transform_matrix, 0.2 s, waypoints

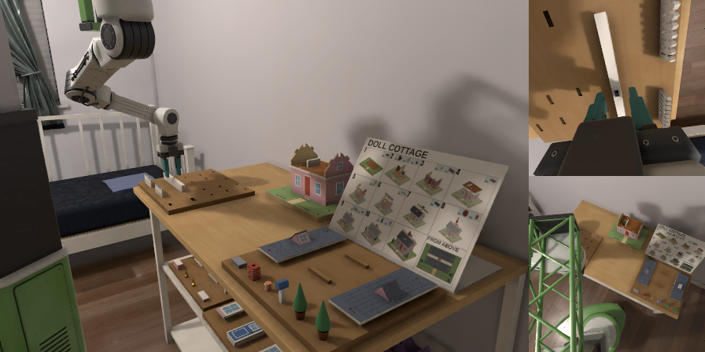R 710 220 871, 0 0 -100, -85 53 0, 38. Base. Camera -511 -815 1314, 85 43 -29, 44 -90 -3
matrix: -0.531 -0.847 -0.003 0.710 -0.847 0.531 -0.004 0.220 0.005 0.001 -1.000 0.871; gripper: 0.038
base: 0.000 0.000 0.000

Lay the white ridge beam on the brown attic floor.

matrix: -0.539 -0.843 -0.004 0.710 -0.843 0.539 -0.004 0.220 0.005 0.001 -1.000 0.854; gripper: 0.028
